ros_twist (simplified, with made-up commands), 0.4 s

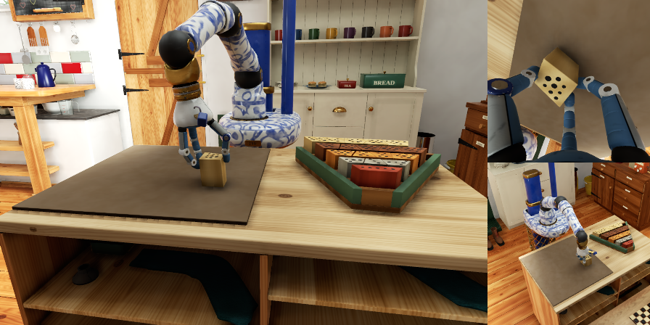R 639 -27 68, -10 13 -99, 2 -99 -14, 45, tips 0 -55 146, 15 10 147, -15 10 147. Base. Camera 1320 185 285, -94 -16 -30, -16 99 -2

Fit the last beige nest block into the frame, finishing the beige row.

twist: {linear: {x: -0.030, y: 0.069, z: 0.113}, angular: {x: 0.00, y: 0.00, z: 0.61}}
gripper: {position: 0.031}
thumb: {thumb_x: 0.000, thumb_y: 0.000, thumb_z: 0.000}
index: {index_x: 0.000, index_y: 0.000, index_z: 0.000}
middle: {middle_x: 0.000, middle_y: 0.000, middle_z: 0.000}
cmd_vel: {linear: {x: 0.000, y: 0.000}, angular: {z: 0.000}}
